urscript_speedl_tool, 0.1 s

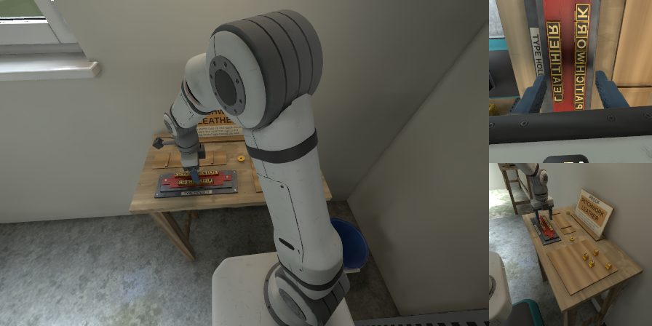R -172 551 432, 0 100 1, -16 -1 99, 66. Camera 1419, 0 76 65, 100 0 0

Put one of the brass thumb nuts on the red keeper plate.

speedl(in_tool([-0.093, 0.032, -0.007, -0.02, 0.02, -1.35]), a=5)
rq_move(167)
